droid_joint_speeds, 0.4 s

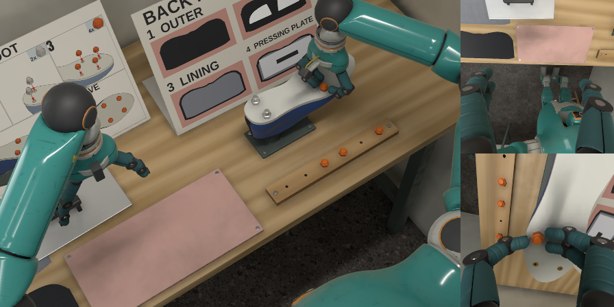R joints 102 74 -61 89 95 -98 21, 558 -304 137, 0 1 -100, 95 31 0, 20, tips 0 -20 129, 12 18 130, -12 18 130. L joints 138 74 -69 93 -61 116 -32, 455 224 357, 0 0 -100, 0 -100 0, 126, tips 0 75 145, 12 -74 147, -12 -74 147. Torso joints 391. Base. Camera -151 303 1386, 46 -24 -85, -52 -86 -4

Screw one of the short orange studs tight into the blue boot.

[-0.03, -0.02, 0.02, -0.03, -0.02, -0.01, -2.20, 0.83, 0.000, 0.000, 0.000, 0.000, 0.000, 0.000, 0.000, 0.000, 0.000, -0.02, 0.00, -0.01, 0.01, 0.00, -0.02, 0.00, 0.00, 0.000, 0.000, 0.000, 0.000, 0.000, 0.000, 0.000, 0.000, 0.000, 0.005, 0.000, 0.000, 0.000]
